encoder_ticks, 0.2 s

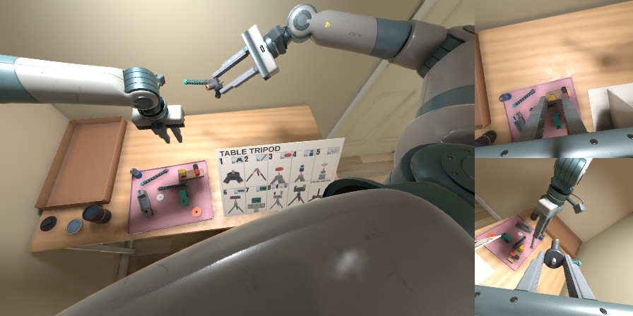R joints 73 64 -78 113 -60 44 -80, 577 -173 1221, 17 82 -54, 88 12 47, 40. L joints 97 18 -114 112 76 -67 79, 552 24 1069, 18 -3 -98, -31 -95 -3, 30. Torso joints 904. Base. Camera 117 -28 1612, 44 -19 -87, -40 -92 0
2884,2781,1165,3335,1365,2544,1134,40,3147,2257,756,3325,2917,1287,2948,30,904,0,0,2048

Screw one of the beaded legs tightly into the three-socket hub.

2906,2774,1134,3307,1438,2558,1383,31,3103,2278,682,3314,2881,1352,2632,30,904,0,0,2048
